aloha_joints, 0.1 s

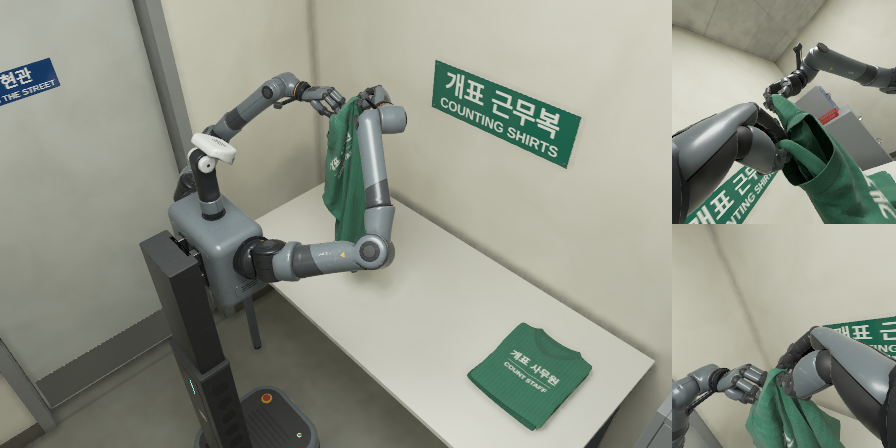R joints 83 74 -29 99 119 -56 56, 546 -79 856, -12 87 -47, 94 26 24, 0, tips 17 44 120, 24 56 124, 6 56 124, -13 52 121. L joints 68 62 -20 108 115 -48 -10, 542 19 764, 22 -70 -68, -20 65 -73, 0, tips 17 -45 121, 25 -60 125, 6 -60 124, -13 -54 121. Torso joints 841. Base. Camera -460 -1176 1668, 48 59 -65, 75 -66 -4
[1.193, 1.078, -0.354, 1.888, 2.013, -0.835, -0.167, 0.00, 0.017, -0.045, 0.121, 0.025, -0.060, 0.125, 0.006, -0.060, 0.124, -0.013, -0.054, 0.121, 1.454, 1.286, -0.503, 1.723, 2.076, -0.972, 0.978, 0.00, 0.017, 0.044, 0.120, 0.024, 0.056, 0.124, 0.006, 0.056, 0.124, -0.013, 0.052, 0.121, 0.841, 0.000, 0.000, 0.000]

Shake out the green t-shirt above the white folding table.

[1.200, 1.062, -0.359, 1.870, 2.033, -0.874, -0.193, 0.00, 0.021, -0.065, 0.111, 0.024, -0.043, 0.118, 0.006, -0.052, 0.121, -0.013, -0.055, 0.121, 1.482, 1.279, -0.524, 1.710, 2.072, -0.969, 0.985, 0.00, 0.021, 0.064, 0.110, 0.023, 0.041, 0.118, 0.006, 0.050, 0.120, -0.013, 0.052, 0.121, 0.841, 0.000, 0.000, 0.000]
